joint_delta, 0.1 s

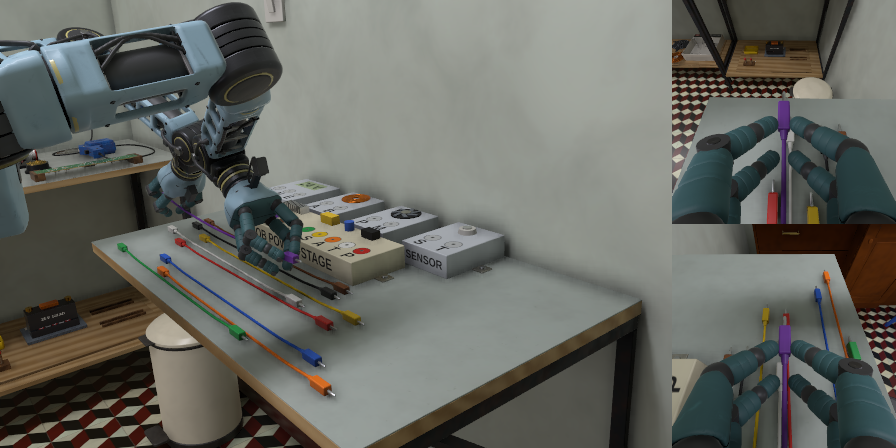R joints 100 7 -123 91 -89 108 79, 428 -169 872, 0 -78 -63, -100 0 0, 9, tips 19 -12 131, 19 14 131, -19 12 131, -19 -12 131. L joints 99 26 -122 103 -100 110 75, 428 257 874, -1 77 -63, 100 1 0, 9, tips 19 13 131, 19 -13 131, -19 -12 131, -19 12 131. Torso joints 646. Base. Camera -4 -941 1199, 54 78 -30, 81 -58 -7

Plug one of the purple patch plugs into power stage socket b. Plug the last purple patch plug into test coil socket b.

R514496502498511502493491t500520489i500471483m500473484r500527484 L519505495509504499494491t500480490i500529483m500527484r500473484 B500500500
